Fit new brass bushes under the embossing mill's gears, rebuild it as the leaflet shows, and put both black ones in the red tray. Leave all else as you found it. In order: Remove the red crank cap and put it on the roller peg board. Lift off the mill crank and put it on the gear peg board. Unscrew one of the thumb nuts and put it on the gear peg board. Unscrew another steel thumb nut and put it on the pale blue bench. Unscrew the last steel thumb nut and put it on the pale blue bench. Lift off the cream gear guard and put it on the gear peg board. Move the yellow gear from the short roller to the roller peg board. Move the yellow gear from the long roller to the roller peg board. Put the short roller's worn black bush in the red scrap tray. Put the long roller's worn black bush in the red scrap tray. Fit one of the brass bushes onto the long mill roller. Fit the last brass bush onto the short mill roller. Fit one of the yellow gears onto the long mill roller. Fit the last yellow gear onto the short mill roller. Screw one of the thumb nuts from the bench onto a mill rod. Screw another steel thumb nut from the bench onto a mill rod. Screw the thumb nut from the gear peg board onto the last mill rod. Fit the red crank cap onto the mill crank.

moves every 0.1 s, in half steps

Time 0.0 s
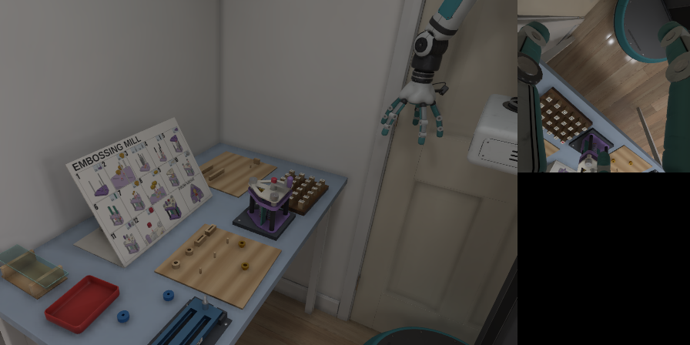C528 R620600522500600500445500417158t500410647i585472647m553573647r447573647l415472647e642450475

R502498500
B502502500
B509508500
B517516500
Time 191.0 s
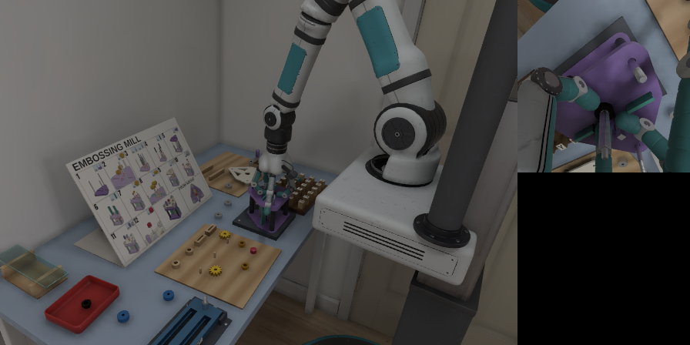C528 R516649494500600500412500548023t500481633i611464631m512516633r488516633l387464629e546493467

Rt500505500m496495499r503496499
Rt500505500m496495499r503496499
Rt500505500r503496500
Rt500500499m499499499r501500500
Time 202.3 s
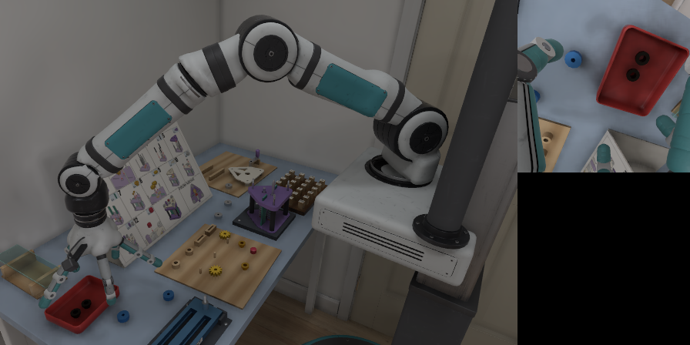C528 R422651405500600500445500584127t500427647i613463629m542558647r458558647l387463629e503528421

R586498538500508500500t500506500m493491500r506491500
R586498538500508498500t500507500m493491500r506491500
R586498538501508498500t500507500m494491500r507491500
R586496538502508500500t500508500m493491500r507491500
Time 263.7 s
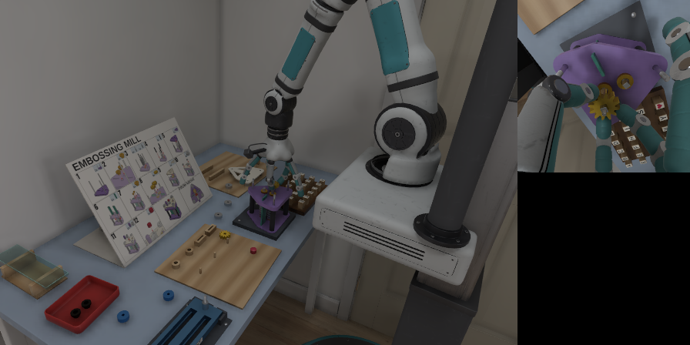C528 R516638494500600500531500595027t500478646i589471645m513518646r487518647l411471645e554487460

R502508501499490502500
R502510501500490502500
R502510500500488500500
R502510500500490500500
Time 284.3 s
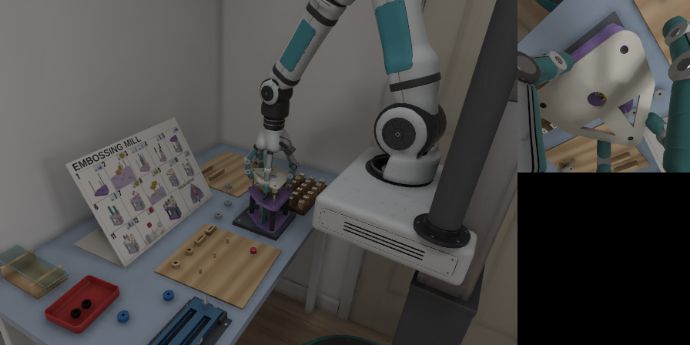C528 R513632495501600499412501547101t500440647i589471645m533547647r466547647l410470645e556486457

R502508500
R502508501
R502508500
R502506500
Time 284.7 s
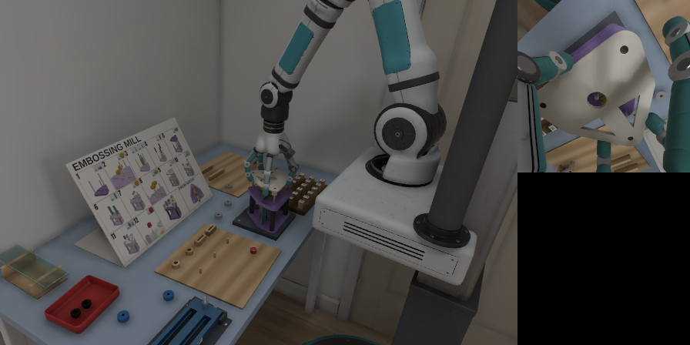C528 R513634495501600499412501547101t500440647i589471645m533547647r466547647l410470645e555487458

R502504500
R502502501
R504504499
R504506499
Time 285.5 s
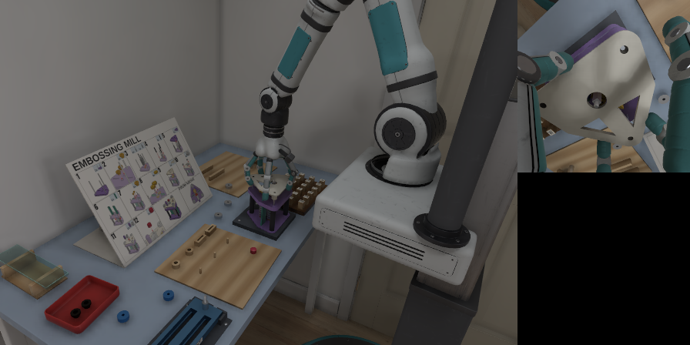C528 R513638495501600499412501547101t500440647i589471645m533547647r466547647l410470645e553488460

R502510500m489491498r511491498
R502510501
R502508501
R502508500
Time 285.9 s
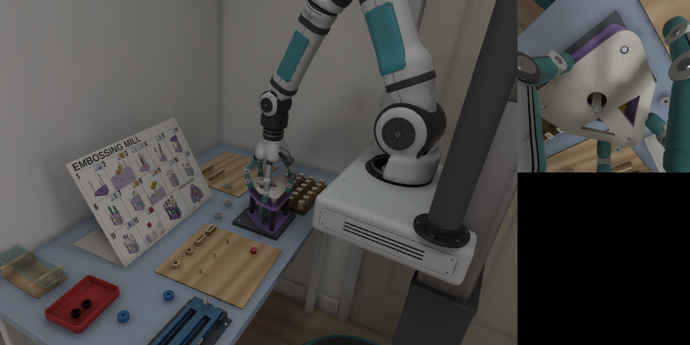C528 R513640495501600499412501547101t500440647i589471645m533548647r466547646l410470645e551489462

R502508500
R502508500
R502508500
R502508500
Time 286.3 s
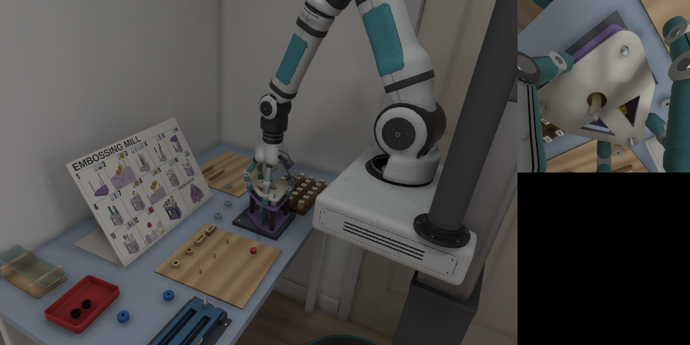C528 R513642495501600499412501547101t500440647i589471645m533548647r466547646l410470645e549490463

R502506500
hold
hold
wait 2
R504500501
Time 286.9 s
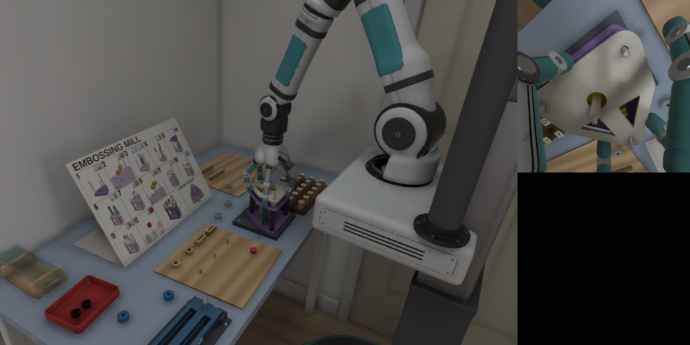C528 R513643495500600500412501547101t500440647i589471645m533548647r466547646l410470645e549491464

hold
Rr512491499
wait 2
Rt500506500m494495500r506495500
Rt500499500m500499500r500499500
Rm500501500r499500500
Rm500501500r500501500
Rt500499500m500501500r500501500
Rr500501500
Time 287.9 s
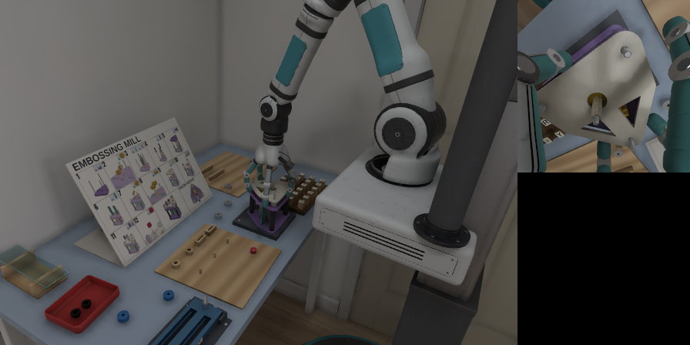C528 R513643495500600500412501547105t500438647i589471645m534549647r465549647l410470645e549491464

R502492501t500498500m501502500r499502500
R502478501
R502466500t500500501
R502464500t500498500i511497494m502502500r498503500l490497494
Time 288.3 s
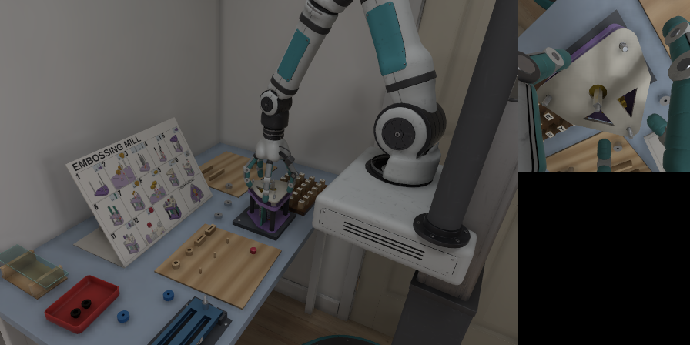C528 R513639496500600500412501547108t500436647i589471645m535551647r464550647l410470645e552489461

R502472500t500497500i516495491m504504500r497504500l484495490
Rt500496499i516495490r497503500l484495489
Ri511496491l489497492
Rt500499500i505498496l492498493
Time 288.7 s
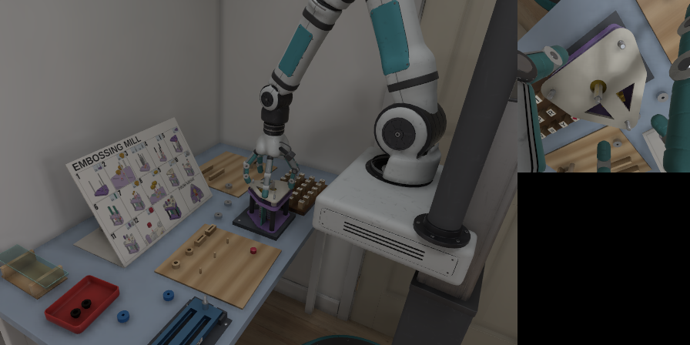C528 R513636495501600499412501547117t500433647i606466635m539554647r461554647l393465634e554487459

Ri503499497m501500500l495498495
Ri502500498m501501500r499502500l499499499
Rt500494501i496502503m505505501r495506501l505501504
Rt500485501i489504507m509512501r491512501l513504509
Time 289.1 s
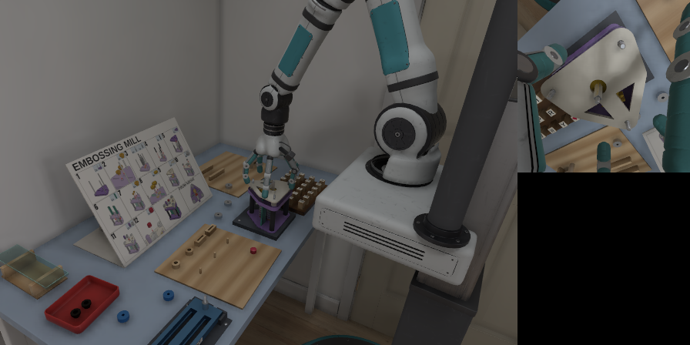C528 R513636495501600499412501547122t500431647i603467637m540556647r460556647l392465633e554487459

Rt500484501i484505509m512516500r489516500l521507513
Rt500486499i487504506m509513499r491513499l519506510
Rt500491499i493502502r495507499
Rt500495499l505502502
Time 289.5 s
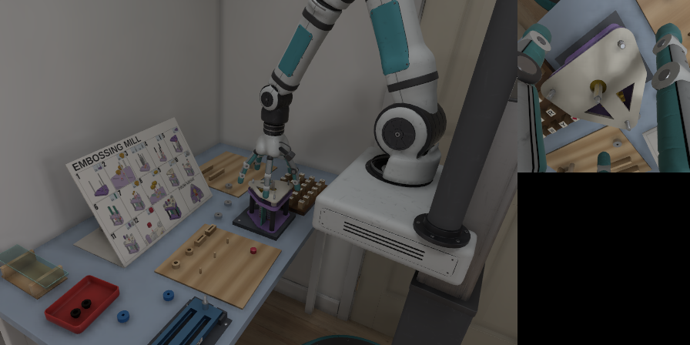C528 R513636495501600499412501547158t500411647i584473649m553573647r447573647l414472646e554487459

hold
hold
R502492500500496500500t500504500i498500499m498497500r502497500l504501500
R502484500500494500500t500508500i494502499m496494500r504494500l507502500
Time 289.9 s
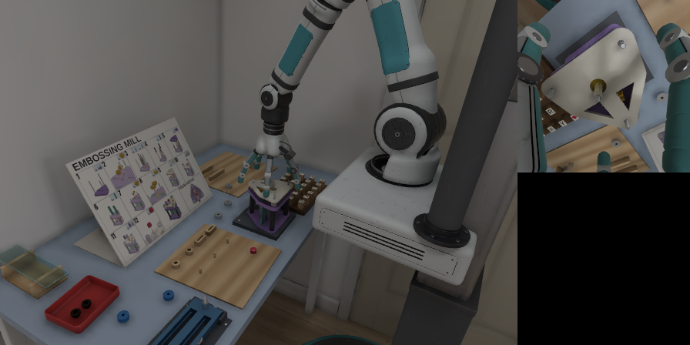C528 R513635495501600499411501546158t500411647i584473647m552572647r448572647l415472647e554487459

R502474500500488500500t500510500i492503500m494492500r505492500l509503500
R502468501500482500500t500510500i491503500m494492500r506492500l509503500
R497466505500480502500t500508500i491503500m494492500r506492500l510503500
R488472509500478500500t500506500i490503500m494492500r506492500l510503500
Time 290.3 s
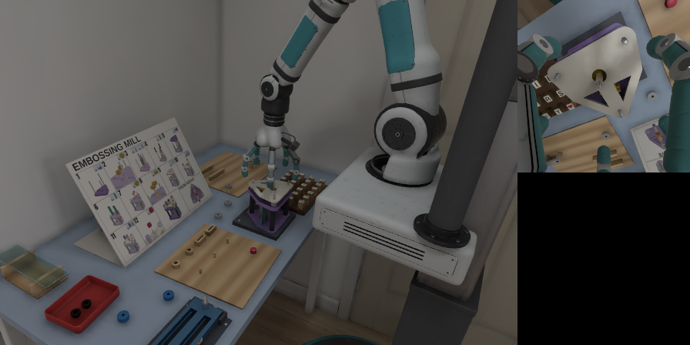C528 R512628496500600500406500533134t500425647i571477647m544561647r456561647l429477647e558485455

R475482516500474500500t500505500i490503500m494491500r506491500l511504500
R465494523500468500500t500505500i490503500m494491500r506491500l511504500
R454498532500456500500t500506500i490503500m494491500r506491500l511504500
R445498536500448500500t500507500i490503500m493491500r506491500l511503500
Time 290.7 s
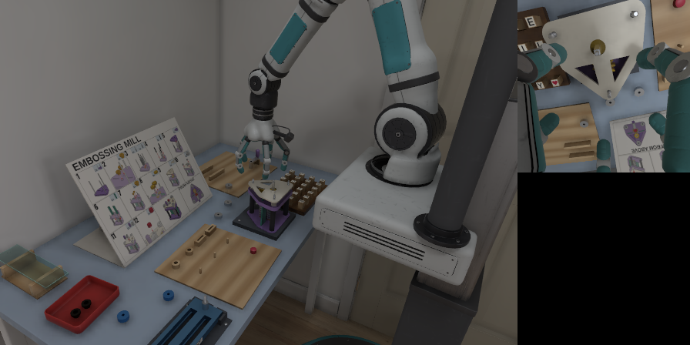C528 R503627502501600500400501504112t500432647i559481647m537550647r463550647l442481647e555487458

R440500540500440500500t500508500i489504500m493491500r507491500l511503500
R438500542500436500500t500509500i489504500m493491500r507491500l511503500
R438500542500436502500t500509500i489504500m493491500r507491500l511504500
R442504539500440502500t500509500i489503500m493490500r507491500l511504500
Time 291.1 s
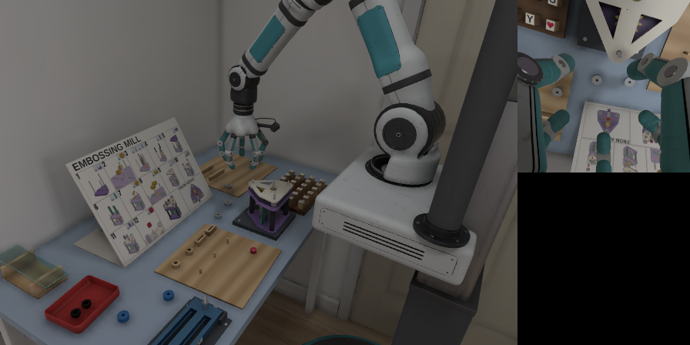C528 R489627511501600500409501458086t500443647i547485647m528539647r471539647l455485647e546492464

R451514533500446500500t500509500i489503500m493490500r507491500l511504500
R460526529500454500500t500509500i489503500m493490500r507490500l511504500
R470542520500458502500t500510500i489504500m493491500r507490500l511504500
R481554513500460502500t500511499i489504499m493491499r507490499l511503499
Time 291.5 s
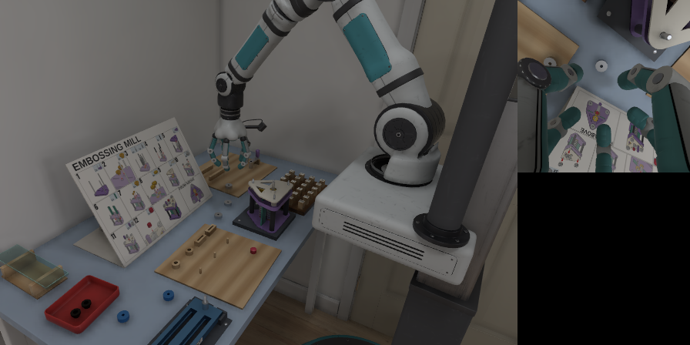C528 R481635517501600500430501429060t500455647i534489647m520528647r480528647l468490647e537499471

R491564506500470502500t500511499i494502499m496495499r504495499l506502499
R499572502500482502500t500511500i494502500m497496500r503496500l504501500
R502572501500492502500t500511500
R502568500t500501499i497501499m499498499r502497499l503501499
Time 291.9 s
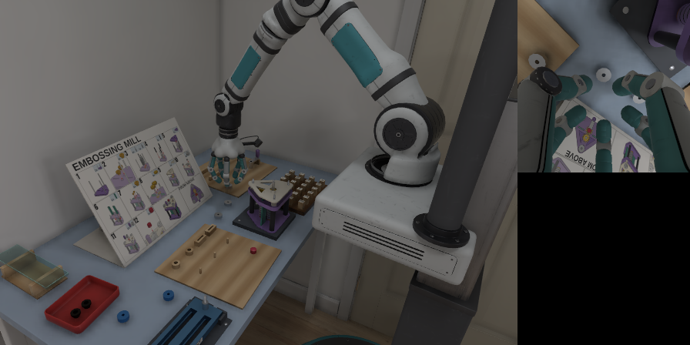C528 R480651517501600500439500421042t500468647i527491647m516523647r483523647l473491647e530508476

R502556500t500505498i491503497m495492497r506492497l509503497
R504544499t500503500i499500500m500499500r500499500l501500500
R504528499t500502500i498501499m499498499r501498499l502501499
R502516500t500506498i493502497m496495497r504495497l506502497
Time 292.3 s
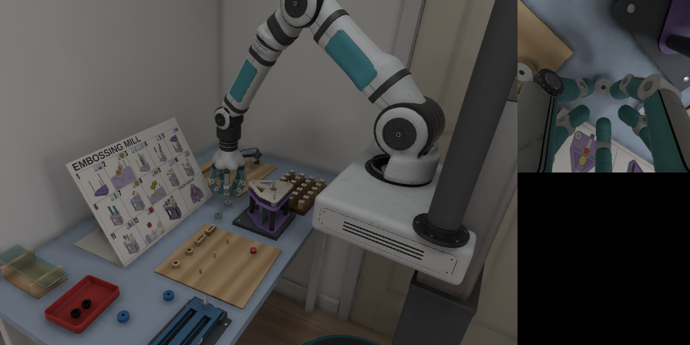C528 R480659517500600500439500421035t500471646i523493645m514519645r486519645l477493645e526514480

Rt500501501i503499501m502503501r498503501l497499501
Rt500501500i500500501m500500501r500501500l500500501
Rt500499501i506498502m503505502r496505502l494498502
Rm502503501l496499501
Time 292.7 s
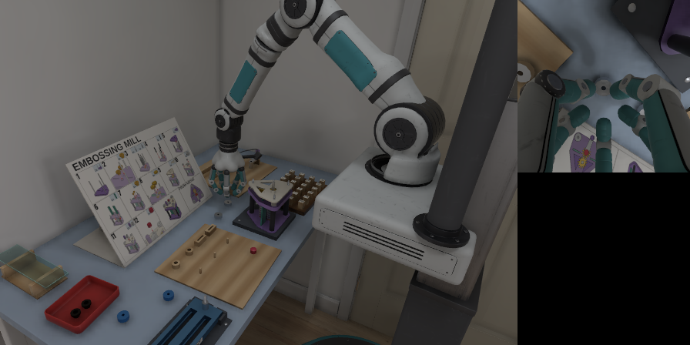C528 R480660517500600500439500421036t500473646i524492646m515520646r485521646l476492646e526514480

R502500501t500500501i503499501
R502510501
R502524500
R502538500
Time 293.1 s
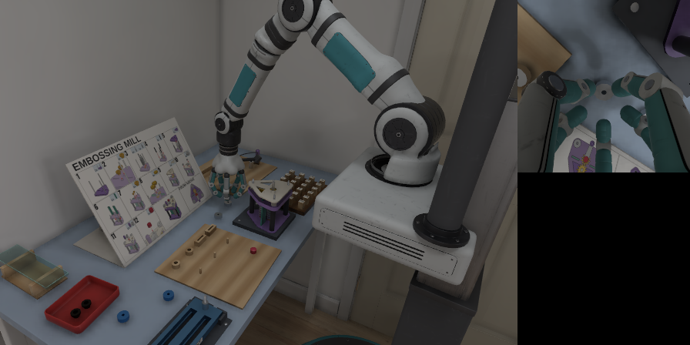C528 R480664517500600500439500421038t500473647i526492647m516522646r484522646l474492646e525516481

R502546500t500502500i498501500m499499501r501500501l501500501
R502536500t500506500i495502500m498496501r503497501l504501501
R502522500m497496500r503496500l505501500
R502510500t500506500i495502500m496495500r503495500l506502500
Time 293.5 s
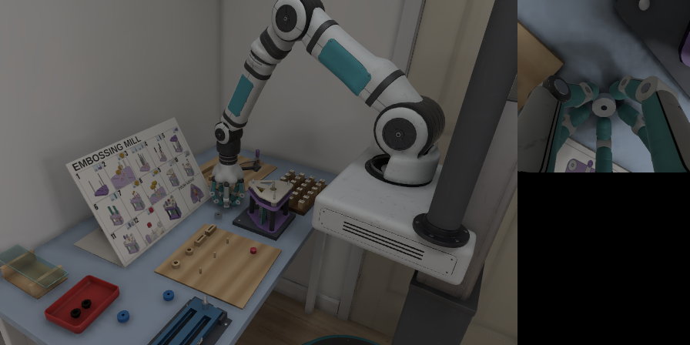C528 R480671517500600500439500421032t500477647i523493647m515520647r486520647l477492647e522522483

Rt500506500i495502500m496495500r503495500l506502500
Rt500506500i495502500m496495500r503495500l505502500
Ri494501499m496495499r504495499l506502499
Rt500500499i499500499m499499499r501499499l504501499
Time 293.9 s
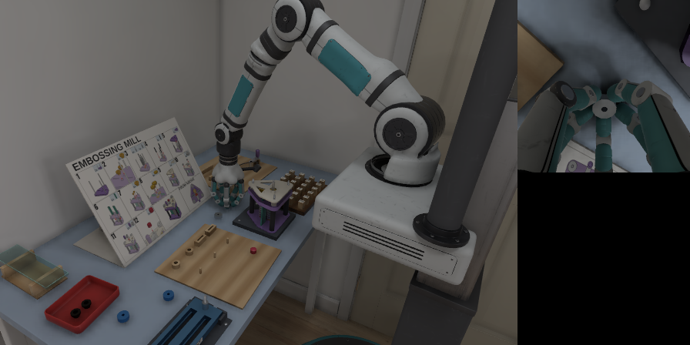C528 R480671517500600500439500421023t500482648i518494648m512516648r488516648l482494648e522522483

Rt500506496i493502496m495493495r505494496l507502496
Rt500510494i488504493m492488492r508489493l512504493
Rt500512494i486505492m491487491r509488492l513505492
R502496500t500509496i489504494m492489493r507490494l511504494
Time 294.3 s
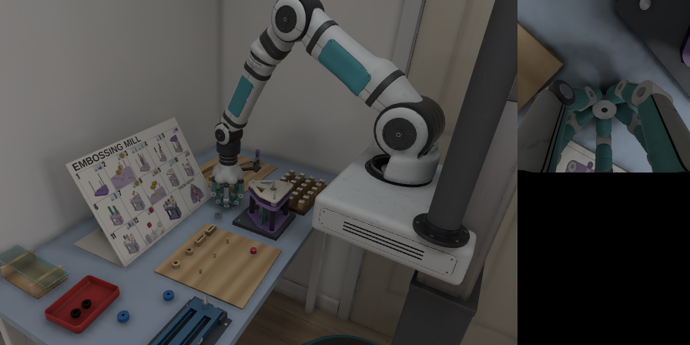C528 R480671517500600500439500421021t500483646i517495646m511515647r489515647l483494647e522522483

R502484500500498500500m492490494
R502468500500496500500
R504442499500484500500
R507420496500472500500
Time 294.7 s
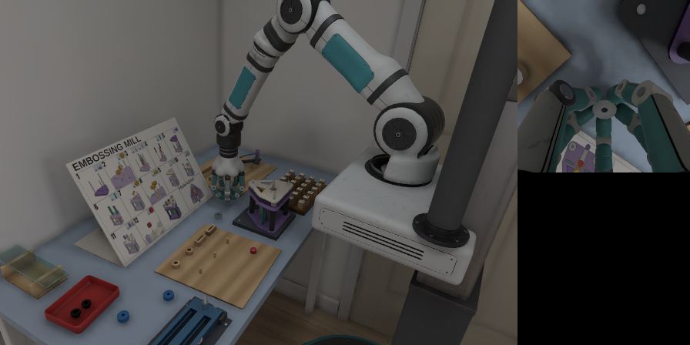C528 R480665517500600500443500418021t500483647i518495646m511516647r489515647l483494647e524517481

R516404488500460500500i489504494m492489493
R522400480500450500500
R532404469500444500500t500510495i487504493m491487492r508488492l513504493
R539414459500442498500t500511494i486505492m490486491r509487491l514505492
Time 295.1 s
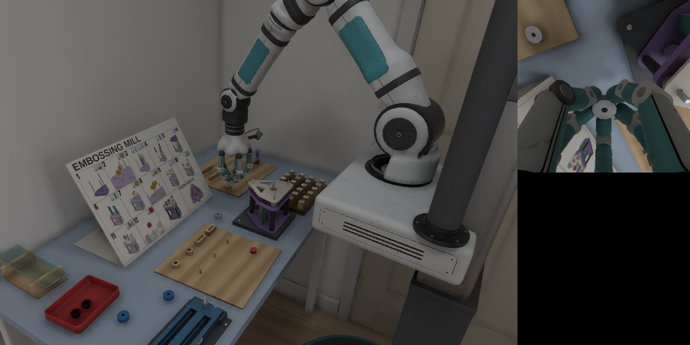C528 R485641511500600501481501402021t500483647i517495646m511515647r489515647l483494647e535502472

R548428451500442498500t500512494i485505492m489486491r510486491l515505492
R556440445500440500500
R565452436498438500500
R571462429498438499500
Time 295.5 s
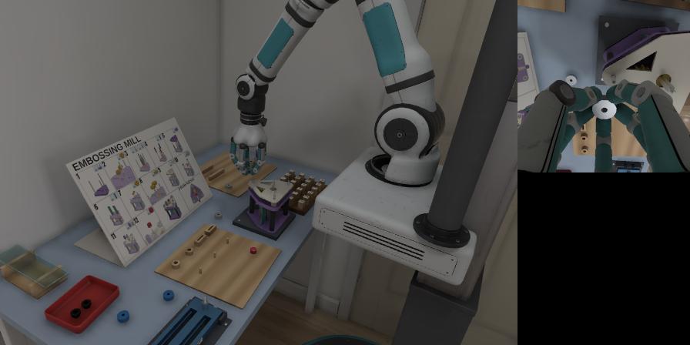C528 R498629498500600501527501404020t500483647i517495646m511515647r489515647l483494647e548489460

R576474423500438498500
R578484423500442500500
R570498433498454500500
R555512447498466499500
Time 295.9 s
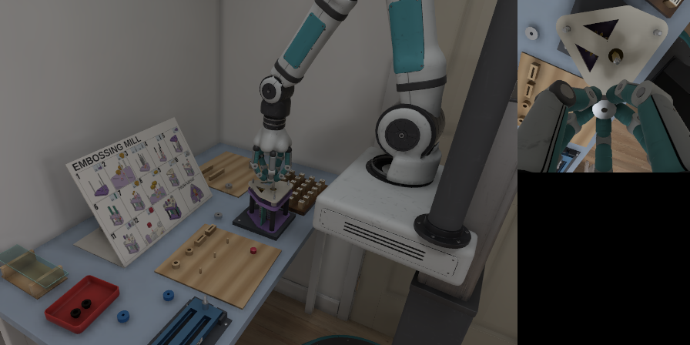C528 R513627483499600501562501422020t500483647i517495646m511515647r489515647l483494647e562483449

R533522469500478498500t500510495i488504494m491488493r508489493l513505493
R515524486500486500500t500508496i490504495m492490494r507490494l510504494
R505514497
hold
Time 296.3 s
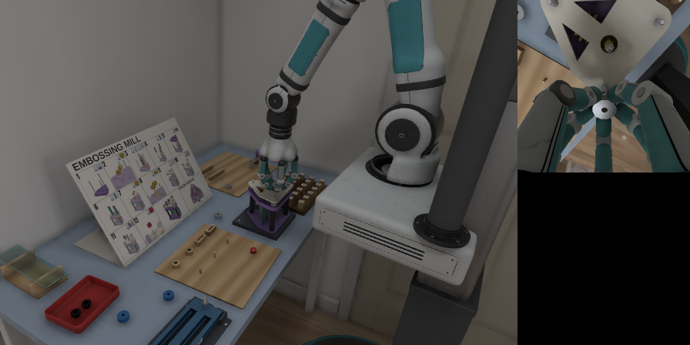C528 R516631480500600501569501428021t500483647i518495647m511516647r489515647l483494646e561483448

hold
hold
R502502501
R500506502
R500508502
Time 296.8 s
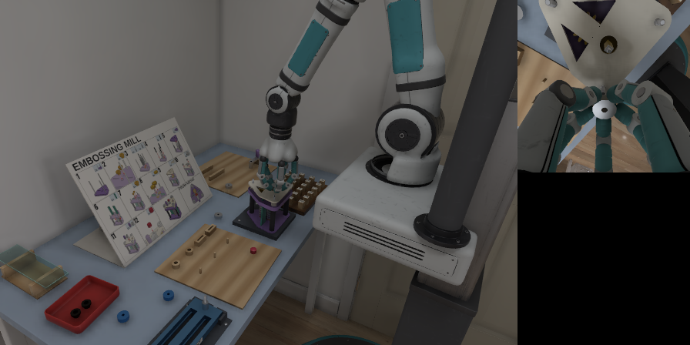C528 R516632480500600501569501427021t500483647i518495647m511516647r489515647l483494646e561483449

R500510500
R502510500
R502510501
R502508501
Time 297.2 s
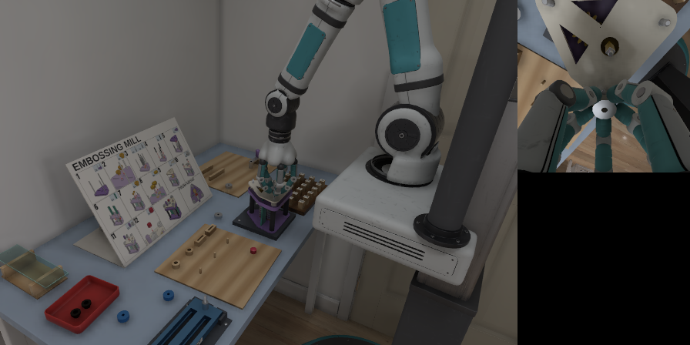C528 R516634480500600501569501427021t500483647i518495647m511516647r489515647l483494646e558484451

R502508501
R502508500
R502506500
R502504500
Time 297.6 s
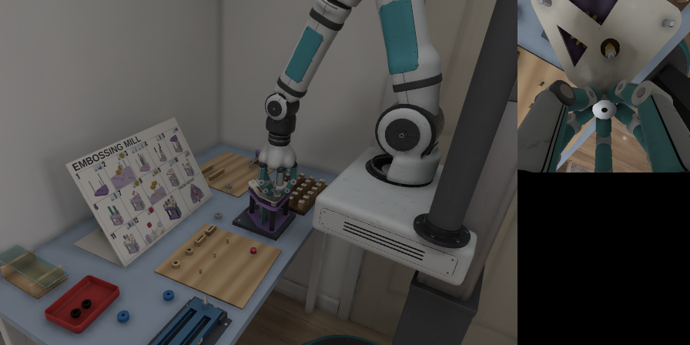C528 R516636480500600501569501427021t500483647i518495647m511516647r489515647l483494646e557485452

R502504501
R502504501
R502506500
R502508500
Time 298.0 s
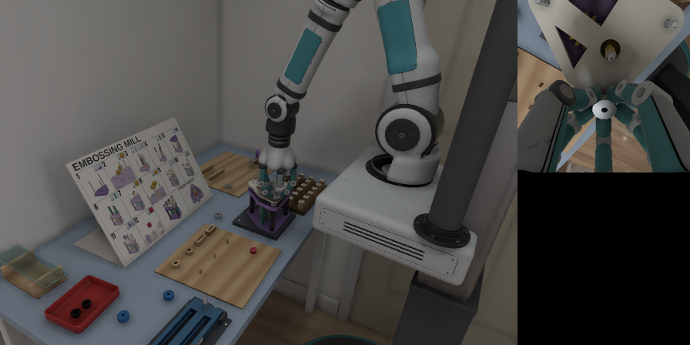C528 R516638480500600501569501427021t500483647i518495647m511516647r489515647l483494646e555485453

R502508500
R502506500
hold
Rt500510495i488504493m491488492r508489493l511504494
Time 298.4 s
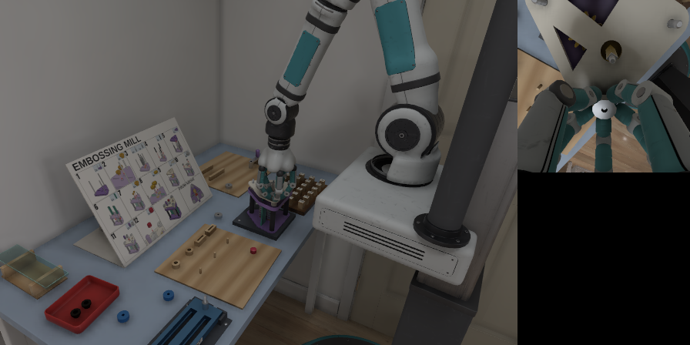C528 R516639480500600501569501427021t500483647i517495646m511515647r489515647l483494646e554486453

Rt500511494i486504492m490486491r509488492l513505493
Rt500512493i485505491m489485490r510487491l514505492
R504500499500512500500t500512494i485505492
R504500499500534500500
R502500500500562500500m489486491
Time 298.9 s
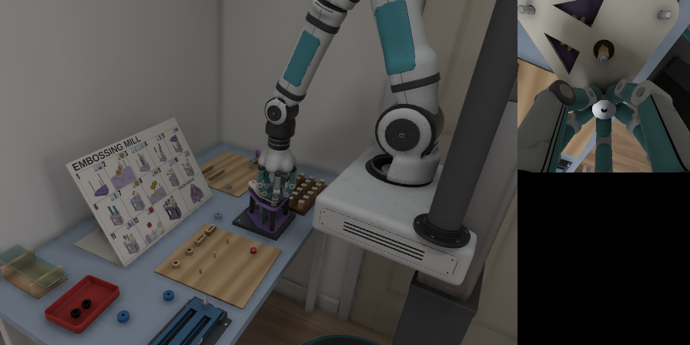C528 R516639480500600501560501420020t500482647i517494646m511515647r489515646l483494646e554486453

R502500500500586500500
R502500500500600500500
R502500500500604500500
R502500500498606500500
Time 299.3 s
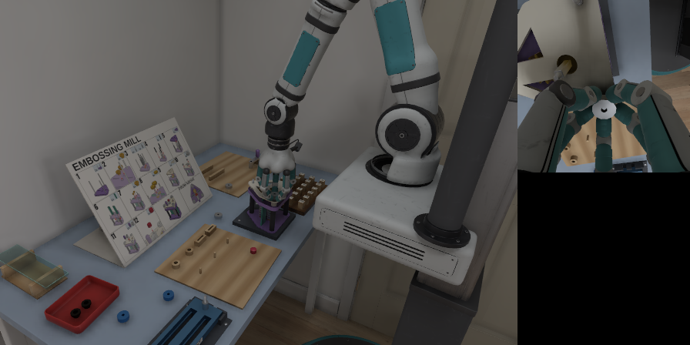C528 R516639480500600501483501401020t500482647i517494646m511515647r489515646l483494646e554486453

R502500500498606500500
R502500500500604500500
R502500500500604500500
R502500500500606500500
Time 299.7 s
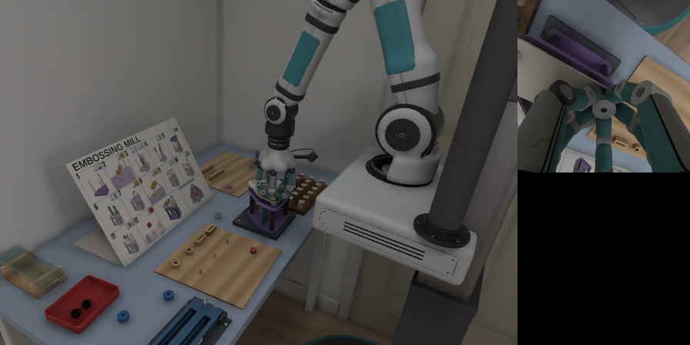C528 R516639480501600500418500443020t500483647i517494646m511515647r489515646l483494646e554486454

R502500500500606500500i486507492m489487491r509487492
R502500500500606500500
R502500500500606500500
R500500500500606500500
